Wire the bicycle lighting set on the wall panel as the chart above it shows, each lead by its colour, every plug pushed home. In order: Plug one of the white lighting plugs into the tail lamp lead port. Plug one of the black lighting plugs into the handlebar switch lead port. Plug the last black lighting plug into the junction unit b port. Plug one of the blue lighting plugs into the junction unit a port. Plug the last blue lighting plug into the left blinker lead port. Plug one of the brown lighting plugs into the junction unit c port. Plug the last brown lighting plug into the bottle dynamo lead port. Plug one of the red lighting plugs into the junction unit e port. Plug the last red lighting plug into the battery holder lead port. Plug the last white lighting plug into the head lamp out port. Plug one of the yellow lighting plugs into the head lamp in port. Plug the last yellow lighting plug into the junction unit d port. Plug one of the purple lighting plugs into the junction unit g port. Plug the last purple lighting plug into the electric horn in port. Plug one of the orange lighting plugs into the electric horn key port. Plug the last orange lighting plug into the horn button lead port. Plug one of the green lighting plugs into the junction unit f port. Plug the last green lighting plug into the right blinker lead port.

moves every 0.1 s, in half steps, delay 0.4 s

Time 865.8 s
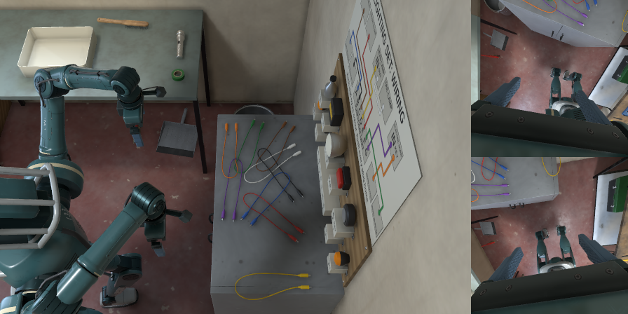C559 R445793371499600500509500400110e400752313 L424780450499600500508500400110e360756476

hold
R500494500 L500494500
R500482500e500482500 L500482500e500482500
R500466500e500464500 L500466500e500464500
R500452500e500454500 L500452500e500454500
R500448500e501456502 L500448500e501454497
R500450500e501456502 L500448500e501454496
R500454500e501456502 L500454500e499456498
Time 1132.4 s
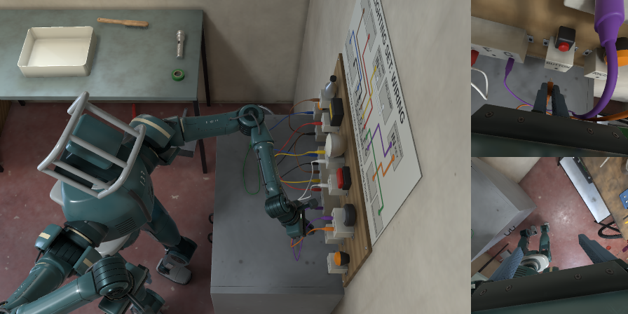C559 R436774319500600500453499412110e371749297 L561852397557582501500501400010e510796467

L500502500
hold
hold
hold
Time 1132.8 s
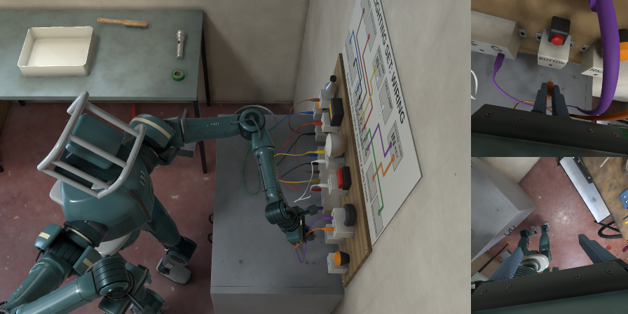C559 R436774319499600500453500412110e371749297 L561855395557582501500501400010e510797465

hold
hold
L512496504
L524494509
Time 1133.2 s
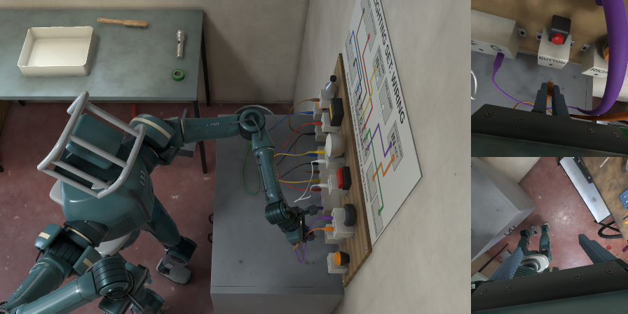C559 R436774319499600500453500412110e371749297 L562855395557582501500501400010e510797465

L528496507
L522498503
L522500501
L525500498
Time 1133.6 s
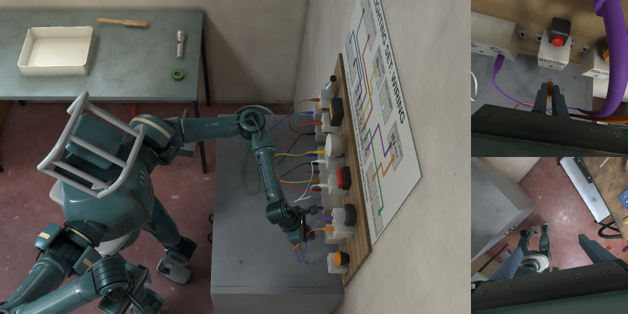C559 R436774319500600500453500412110e371749297 L564855396557582501500501400010e510797466

L527500499
L529500499
L527500497
L523500499
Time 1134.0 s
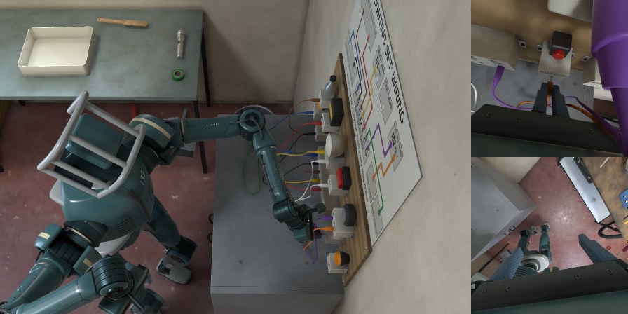C559 R436774319500600500453500412110e371749297 L568855397557582501500501400010e510797465

L516500499
hold
hold
hold
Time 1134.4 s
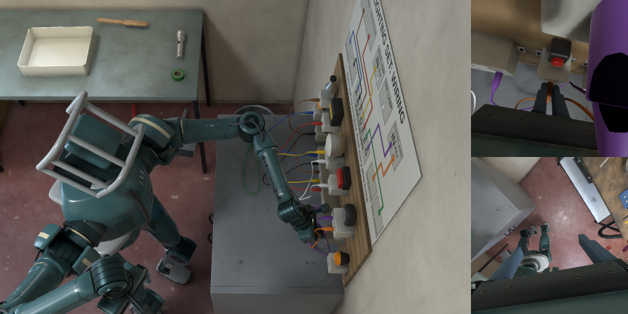C559 R436774319500600500453500412110e371749297 L570855397556583502501501400010e510798463

hold
hold
hold
hold
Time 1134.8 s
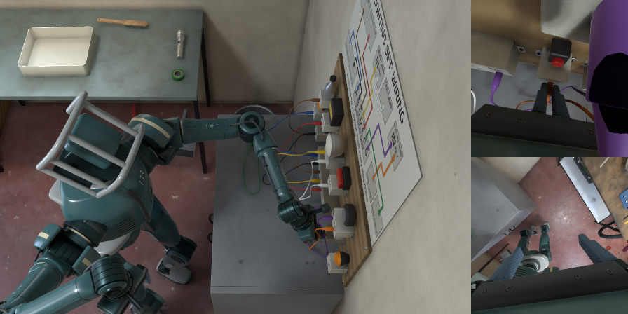C559 R436774319500600500453500412110e371749297 L570855397556583501501501400010e510798463

hold
hold
hold
hold
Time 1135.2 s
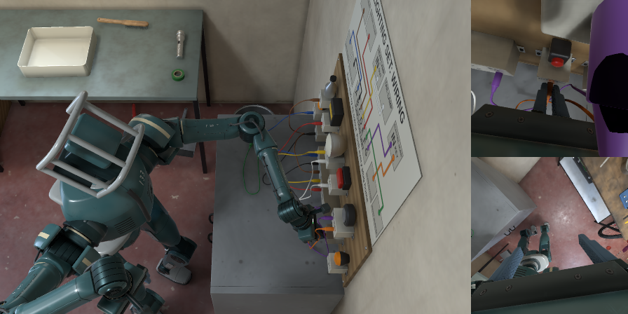C559 R436774319500600500453500412110e371749297 L570855397556583501501501400010e510798463

L506500500
L500500500497502497512
L498500501
hold
hold
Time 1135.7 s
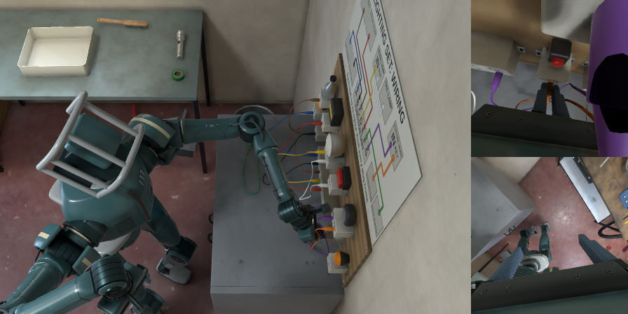C559 R436774319500600500453500412110e371749297 L570855397556583501501501400010e510798464

L494498500
L473494501
L446486502e498486518
L415478504e497480522
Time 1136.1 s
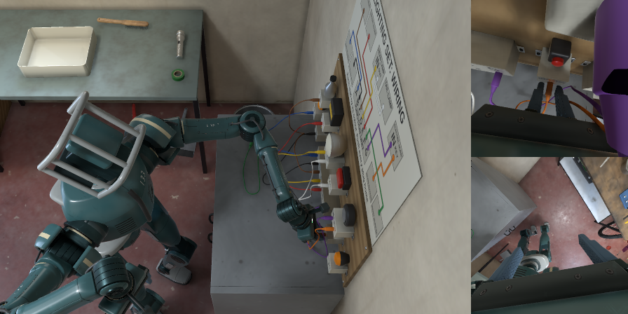C559 R436774319500600500453500412110e371749297 L570855397557582500500500400022e510798465

L391470508501498502500e496480525
L381462515501496502500e494474521
L383458529501492502500
L406452559500480500500
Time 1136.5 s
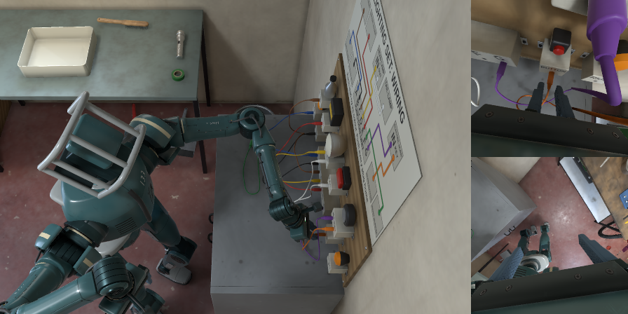C559 R436774319499600500453500412110e371749297 L560852397557582500500500400022e510796468

L432448591500466500500
L455452615503458501500
L467462627503454501500e473486575
L471476632501450502500e466494581
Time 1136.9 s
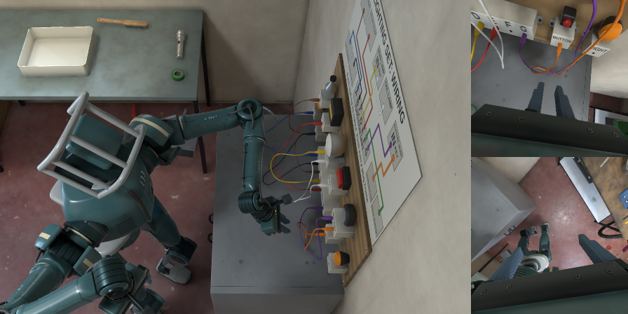C559 R436774319499600500453500412110e371749297 L539844400557582502504500400022e509792472

L470488635501450502503e461508583
L468502636501450502500e453516586
L468516636501450502500
L469530631501450502500
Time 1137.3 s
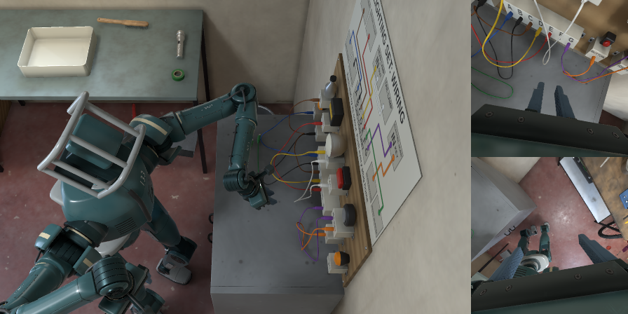C559 R436774319499600500453500412110e371749297 L528835424554582519533500406022e504789486

L469540627503452501500
L470552622503454501500
L470560618500456500500
L470568612500458500500
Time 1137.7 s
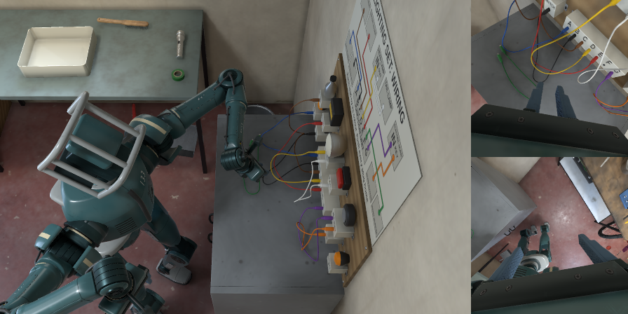C559 R436774319500600500453500412110e371749297 L520837455543582538567500426025e490793508

L474574604500462500500
L482578597500468500500
L491578590500474500500
L500566574500484500500
